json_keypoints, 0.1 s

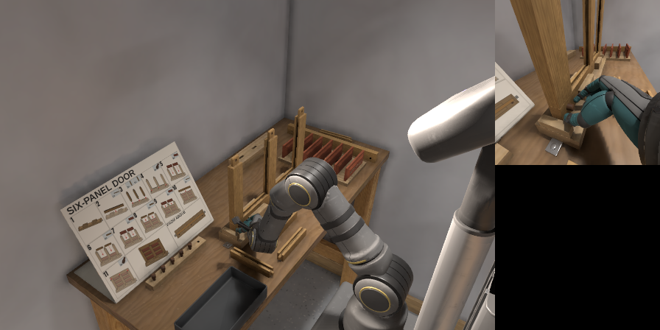R 539 -146 59, 76 -2 -65, 1 -100 4, 16, tips 13 19 105, 13 60 106, 5 36 61. Base. Camera -64 662 979, 48 -67 -56, -81 -58 0
{"arm": {"points": [448.6, -143.7, 138.0, 539.2, -127.9, 58.8, 539.4, -163.8, 60.1], "thumb": [12.8, 19.4, 104.6], "index": [12.6, 59.7, 105.7], "middle": [5.3, 36.3, 60.7]}, "base": [0.0, 0.0, 0.000]}

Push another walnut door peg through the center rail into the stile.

{"arm": {"points": [447.6, -143.8, 137.8, 538.2, -128.0, 58.6, 538.5, -164.0, 59.9], "thumb": [12.5, 19.4, 104.6], "index": [12.5, 59.6, 105.7], "middle": [5.6, 36.2, 62.3]}, "base": [-0.1, 0.2, 0.000]}
